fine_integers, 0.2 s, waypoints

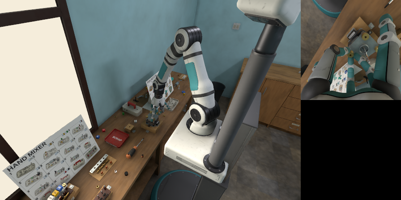R 408 -169 139, 0 0 -100, 98 -21 0, 14, tips 0 -16 146, 98 -31 141, 9 11 147, -9 12 147, -97 -32 141. Base. Camera -21 662 958, 41 -69 -60, -85 -52 2
40827,-16899,13904,-24359,-19777,24,1407,0,-1623,14623,9793,-3131,14091,872,1107,14693,-894,1177,14689,-9731,-3166,14073,0,0,0

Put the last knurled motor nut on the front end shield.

40826,-16904,13920,-24358,-19777,18,0,0,-1216,14434,9789,-3122,14097,661,798,14573,-682,685,14480,-9738,-3162,14067,5,0,-2
